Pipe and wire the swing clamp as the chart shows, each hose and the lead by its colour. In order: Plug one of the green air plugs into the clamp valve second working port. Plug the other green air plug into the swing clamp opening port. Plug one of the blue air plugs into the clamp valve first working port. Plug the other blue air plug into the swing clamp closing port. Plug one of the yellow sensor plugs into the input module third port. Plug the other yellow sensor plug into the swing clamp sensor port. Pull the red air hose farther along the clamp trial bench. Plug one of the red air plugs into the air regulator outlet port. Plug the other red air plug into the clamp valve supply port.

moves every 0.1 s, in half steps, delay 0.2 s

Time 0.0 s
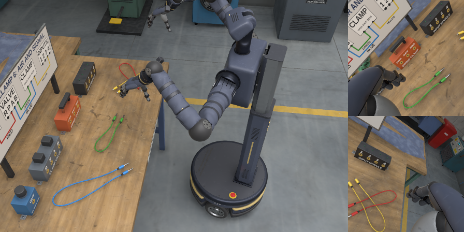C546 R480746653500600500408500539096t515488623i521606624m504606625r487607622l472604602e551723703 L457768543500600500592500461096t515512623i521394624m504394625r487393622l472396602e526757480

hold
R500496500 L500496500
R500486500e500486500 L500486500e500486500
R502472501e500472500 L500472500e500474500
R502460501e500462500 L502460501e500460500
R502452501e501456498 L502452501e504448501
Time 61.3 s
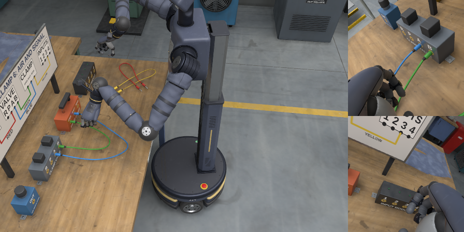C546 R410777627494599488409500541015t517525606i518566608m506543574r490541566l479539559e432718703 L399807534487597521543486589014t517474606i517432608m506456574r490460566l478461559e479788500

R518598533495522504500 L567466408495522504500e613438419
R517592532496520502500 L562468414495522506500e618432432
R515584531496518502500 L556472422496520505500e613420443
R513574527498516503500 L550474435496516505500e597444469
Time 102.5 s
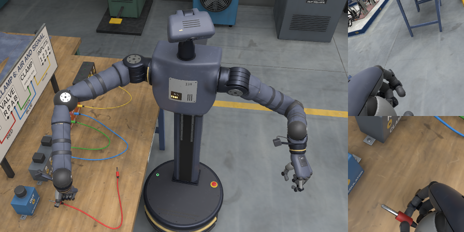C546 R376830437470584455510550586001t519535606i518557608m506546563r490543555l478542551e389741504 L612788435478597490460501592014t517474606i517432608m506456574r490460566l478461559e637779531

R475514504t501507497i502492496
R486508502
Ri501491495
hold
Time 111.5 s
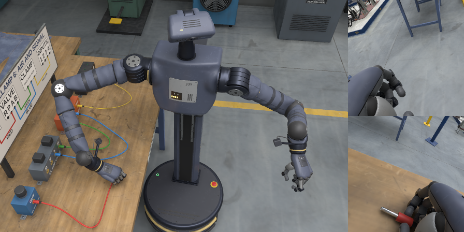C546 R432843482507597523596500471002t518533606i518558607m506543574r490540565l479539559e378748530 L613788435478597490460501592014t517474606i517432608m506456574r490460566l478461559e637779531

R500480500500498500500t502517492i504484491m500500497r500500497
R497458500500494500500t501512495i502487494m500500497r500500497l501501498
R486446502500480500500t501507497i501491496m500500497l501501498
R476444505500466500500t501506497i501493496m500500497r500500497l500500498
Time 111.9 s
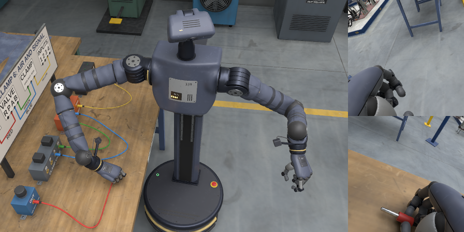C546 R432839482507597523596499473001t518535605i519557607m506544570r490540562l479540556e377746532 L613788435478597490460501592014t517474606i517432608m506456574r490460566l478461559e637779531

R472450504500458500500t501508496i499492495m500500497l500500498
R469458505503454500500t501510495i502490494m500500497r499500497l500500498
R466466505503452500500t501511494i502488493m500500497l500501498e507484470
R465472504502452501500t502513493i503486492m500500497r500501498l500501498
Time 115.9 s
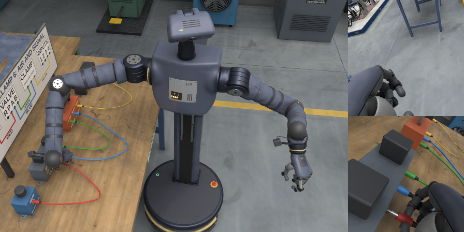C546 R363833493480598502511500599002t518534606i519557608m506546563r490543556l478542551e377741529 L613788435478597490460501592014t517474606i517432608m506456574r490460566l478461559e637779531

R483500503t501509496i502490495
R482500502t502511495i502488493
R484502501t502512494i502487492
R482500502t502514492i502485490
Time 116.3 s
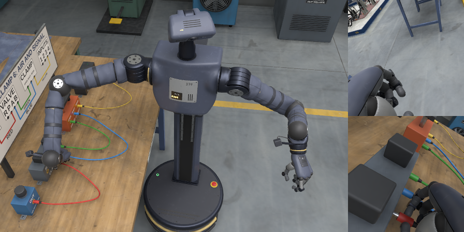C546 R361833493480598502511500599002t517534606i519557608m506546563r490543556l478542551e377741529 L613788435478597490460501592014t517474606i517432608m506456574r490460566l478461559e637779531

R476500502t503516491i503484489
R472500502i502483489
R468500499
R466502500
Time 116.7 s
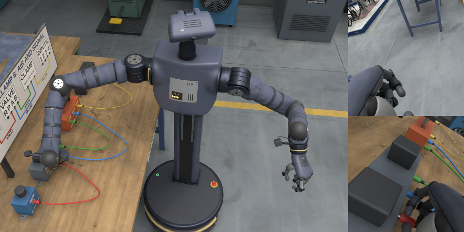C546 R360833493480598502511500599001t515535605i519558608m506546563r490543556l478542551e377742529 L613788435478597490460500592014t517474606i517432608m506456574r490460566l478461559e637779531

R467502498
R474502498
hold
hold
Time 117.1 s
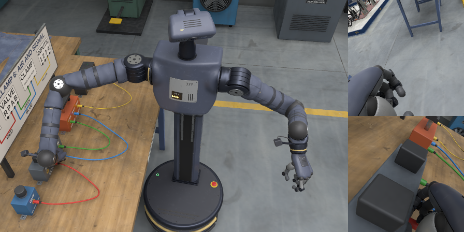C546 R356833494480598502512500599001t516535605i518558608m506546563r490543556l478542551e377742528 L613788435478597490460501592014t517474606i517432608m506456574r490460566l478461559e637779531

hold
R491500499
R496500502
R499502502
R502500501
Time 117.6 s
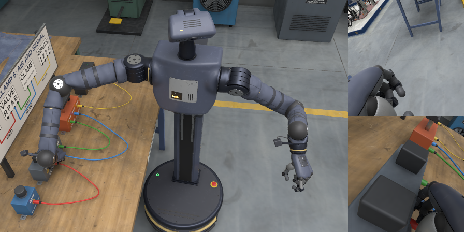C546 R356833494480598502511500599001t516535605i519557608m506546563r490543556l478542551e377742529 L613788435478597490460501592014t517474606i517432608m506456574r490460566l478461559e637779531

hold
R500500500t502514492i503485490
Rt501510495i502489494m500500499r500501500l500500499
Rt500506497i501492496
Rt501505498i501494497
R501502498t500502499i500498499m500500501r500499500l500500501
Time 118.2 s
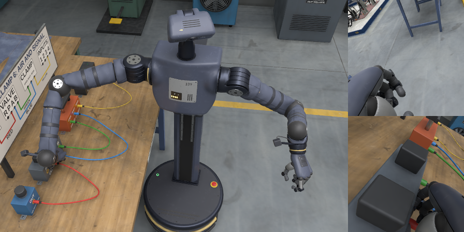C546 R357833494480598502511500599002t517535606i519557608m506546562r490544556l478542550e377742529 L613788435478597490460501592014t517474606i517432608m506456574r490460566l478461559e637779531

R503502500t500499500i501500500m500500501r500499500
R506502499502500501500t500498500i500501499
R506502499t500496500i499503499
R508502499500500503500t500496500i499504499
R508502499499502504500t500494502i499507500m500499505r500499502l501499503
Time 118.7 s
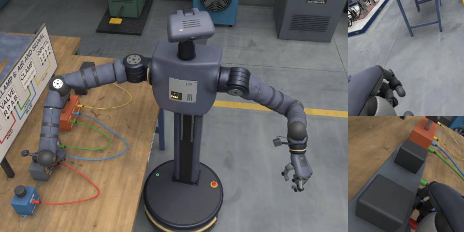C546 R357833494479598503511500599004t517533606i519559608m506546563r490543556l478542551e377742529 L612788435478597490460501592014t517474606i517432608m506456574r490460566l478461559e637779531

R506500499t500498500i499505500m500498507r500498506
Rt501499500i500502500m500498507r500499505l501499504
R500500500m500499506r500497504l501497504
Rm500500505r500498503l501498503
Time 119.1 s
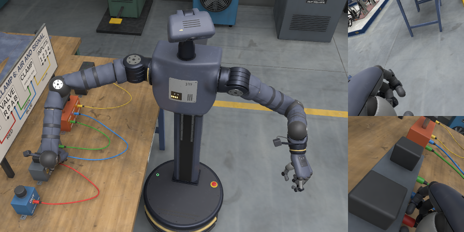C546 R358834493477597503512500599012t517528607i517566608m506544568r490541559l478541554e377742528 L613788435478597490460501592014t517474606i517432608m506456574r490460566l478461559e637779531

Rr500499503l501499503
R506500499502500501500r500500502l500500502
R510502500500500503500t500504500i500496500r500501503l500501502e502492494
Rt500505500i500495500e501494496
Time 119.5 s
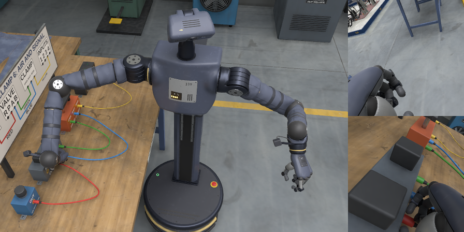C546 R358834493477597503512500599011t518528606i518565608m506544574r490539564l479539558e378742528 L613788435478597490460501592014t517474606i517432608m506456574r490460566l478461559e637779531

hold
Ri501495500
Ri501495500
Rt500497500i501495500
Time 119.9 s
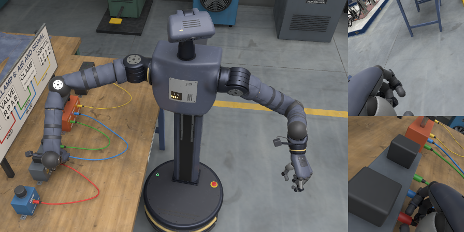C546 R360834493476597503512500599005t518532606i518561608m506544574r490540566l479539559e378741528 L613788435478597490460501592014t517474606i517432608m506456574r490460566l478461559e637779531

Rt501504498i501495497m500500499r500500499
Rt502512494i502490493m500500497r500500497l500500497
Rt502519490i503486489
Rt502517491m500500497r500500497l501500497
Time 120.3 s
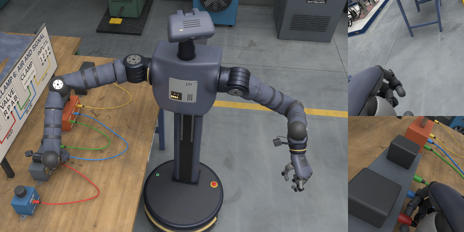C546 R360834494476597503512500599003t518532606i519557608m506544574r490540566l479539559e378741528 L613788435478597490460501592014t517474606i517432608m506456574r490460566l478461559e637779531

Rt502517491i503484491m500500497r500500497l501501498
Rm500500497l501501498
Rm500500497r500500497l500500498
Rm500500497r500500497l500500498
